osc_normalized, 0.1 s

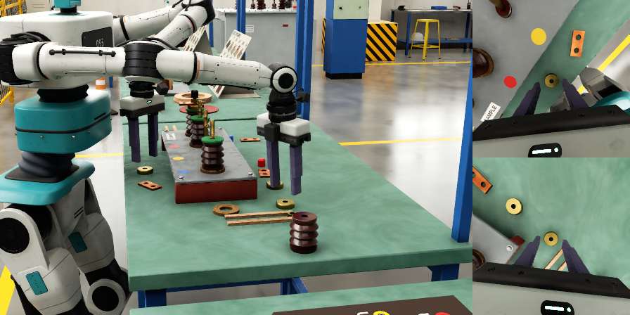R 649 -149 54, 6 7 -100, 77 -64 0, 59. L 242 45 51, 0 0 -100, -42 -91 0, 59. Base. Camera 761 -1531 532, -16 95 -28, 99 17 0

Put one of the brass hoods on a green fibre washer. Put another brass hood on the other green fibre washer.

[-0.001, 0.000, -0.014, 0.000, 0.000, 0.000, 0.08, -0.001, -0.001, -0.008, 0.000, 0.000, 0.000, 0.08, 0.000, 0.000, 0.000]
